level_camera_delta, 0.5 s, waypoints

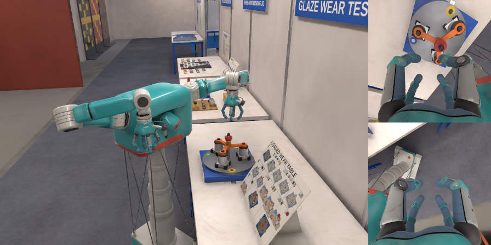R -175 564 1090, 0 100 0, -92 0 -40, 38, tips 0 -26 123, 26 0 123, 0 26 123, -25 0 123. L 236 607 1509, 1 100 0, -31 0 -95, 50, tips 0 32 123, 32 0 123, 0 -31 123, -31 0 123. Base. Camera 897, -2 38 92, 100 4 0

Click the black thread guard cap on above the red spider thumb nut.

R500500500500500500499t500501500i500500500m500500500r500500500 L512485516500500500504t500502500i502500500m500497501r498500500 B500500500
